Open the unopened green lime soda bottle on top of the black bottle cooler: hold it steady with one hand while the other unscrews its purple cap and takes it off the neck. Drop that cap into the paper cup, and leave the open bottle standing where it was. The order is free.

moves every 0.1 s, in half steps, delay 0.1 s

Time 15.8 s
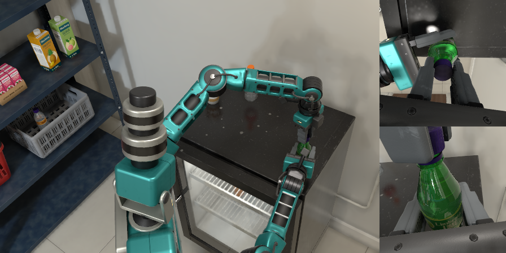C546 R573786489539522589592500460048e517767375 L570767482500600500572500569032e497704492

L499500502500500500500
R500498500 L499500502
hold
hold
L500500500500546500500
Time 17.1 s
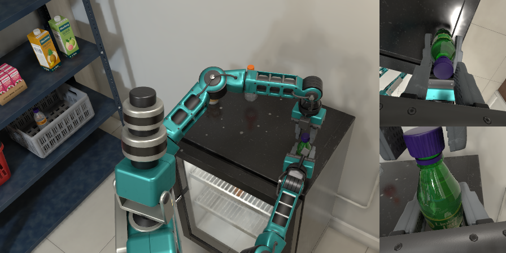C546 R573786489539522589592500460048e517767375 L570767482500600500581500441036e498709495

L500500500500610500500e500510504
L500500500500610500500
L500500500500610500500
L498498499500610500500
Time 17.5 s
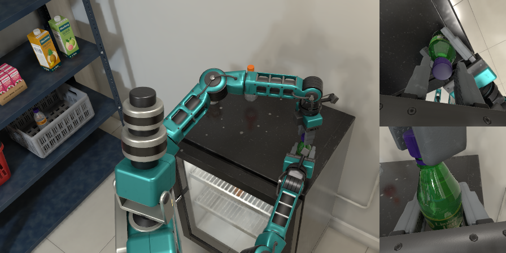C546 R573786489539523589592500460048e517767375 L570767482500600500511500401036e498711496

L498498499500610500500
L500500500500608500500
L500500500500608500500
L500500500500610500500e499492497
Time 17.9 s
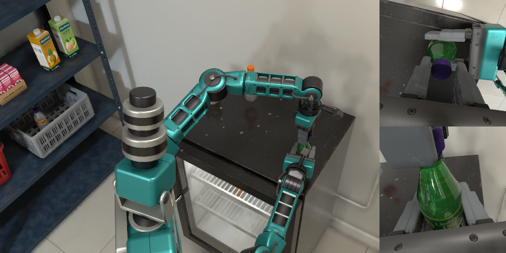C546 R573786489539523589592500460048e517767375 L570767482500600500434500425036e498711496

L500500500500610500500
L501498498500610500500
L500500500499610502495
L500500500500610500500
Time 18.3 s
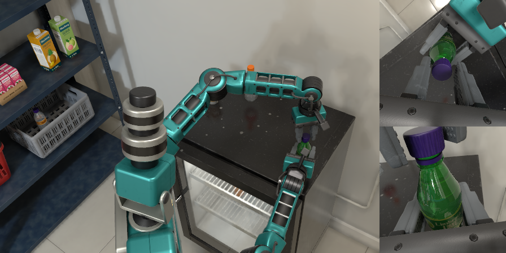C546 R573786489539522589592500460048e517767375 L570767482500600500400500499036e498711496

L498500499500600500483
L498500499500558500500
L500500500500512500500
L500500500500472500500
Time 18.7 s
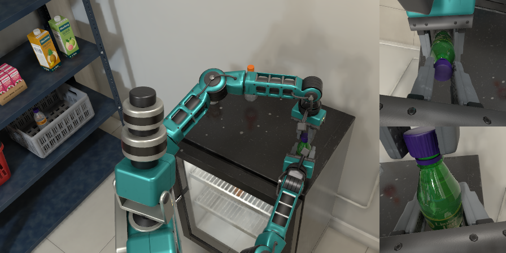C546 R573786489539522589592500460048e517767375 L570767482500600500421500561026e498711496

L500500500500442500500
L500498500500418500500
L500500500500400500500
L500500500500392500500e500492496
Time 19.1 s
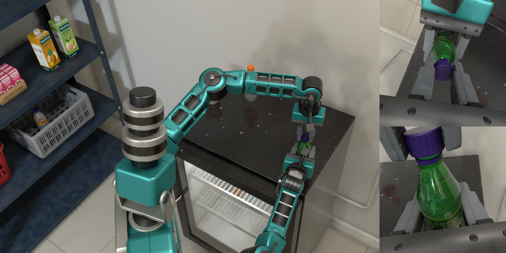C546 R573786489539523589592500460048e517767375 L570767482500600500404500526026e498710495

L498498499500390500500
L497500501500390500500
L498500499499390502500e501492494
L498500499499392502500
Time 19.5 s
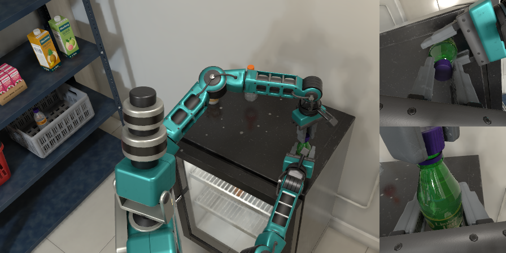C546 R573786489539523589592499461049e517767375 L570767482501600500415501447026e497707494

L498500499499392502500
L497500498500390500500e501490494
L497500498500390500500
L497500498499390502500e502498497
